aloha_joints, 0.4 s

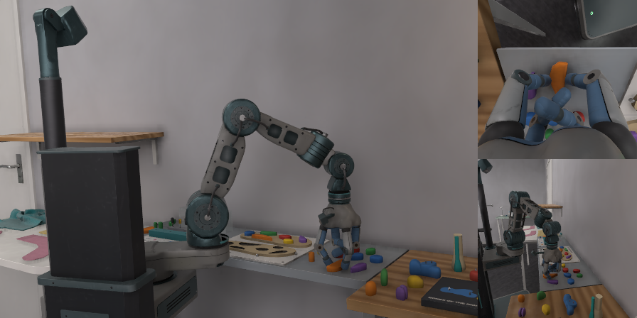R joints 69 -3 15 111 0 54 -95, 259 -480 19, 0 0 -100, 88 47 0, 0, tips 0 -28 157, 31 0 159, 0 -23 98, 16 0 129. Torso joints 502. Base. Camera -1170 -703 464, 94 33 -11, 33 -94 -5
[1.208, -0.047, 0.253, 1.941, 0.004, 0.947, -1.654, 0.00, 0.000, -0.028, 0.157, 0.031, 0.000, 0.159, 0.000, -0.023, 0.098, 0.016, 0.000, 0.129, 0.502, 0.000, 0.000, 0.000]

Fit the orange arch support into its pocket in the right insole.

[1.202, -0.043, 0.229, 1.927, 0.004, 0.985, -1.635, 0.00, 0.000, -0.027, 0.157, 0.029, 0.000, 0.159, 0.000, -0.023, 0.099, 0.017, 0.000, 0.128, 0.502, 0.000, 0.000, 0.000]
